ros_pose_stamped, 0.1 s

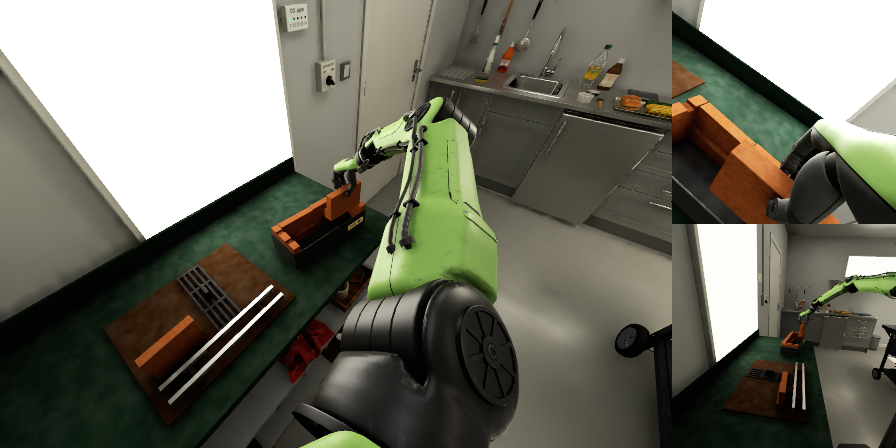R 412 -690 223, 1 2 -100, 99 -16 1, 19, tips 17 29 124, 20 64 125, 4 62 125, -12 60 122. Base. Head -60 45. Camera 91 -72 757, 35 -62 -70, -87 -49 0
pose: {position: {x: 0.4117, y: -0.6899, z: 0.2229}, orientation: {x: -0.760, y: -0.649, z: -0.009, w: 0.002}}
gripper: {position: 0.0190}
thumb: {thumb_x: 0.0166, thumb_y: 0.0293, thumb_z: 0.1243}
index: {index_x: 0.0200, index_y: 0.0643, index_z: 0.1254}
middle: {middle_x: 0.0041, middle_y: 0.0623, middle_z: 0.1251}
ring: {ring_x: -0.0122, ring_y: 0.0598, ring_z: 0.1220}
base: {forward: 0.0000, left: 0.0000, turn_left: 0.000}
head: {pan: -1.054, tilt: 0.781}

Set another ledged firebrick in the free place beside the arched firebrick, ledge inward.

pose: {position: {x: 0.4111, y: -0.6895, z: 0.1916}, orientation: {x: -0.761, y: -0.648, z: -0.007, w: 0.001}}
gripper: {position: 0.0045}
thumb: {thumb_x: 0.0161, thumb_y: 0.0592, thumb_z: 0.1123}
index: {index_x: 0.0205, index_y: 0.0504, index_z: 0.1212}
middle: {middle_x: 0.0040, middle_y: 0.0535, middle_z: 0.1221}
ring: {ring_x: -0.0116, ring_y: 0.0559, ring_z: 0.1200}
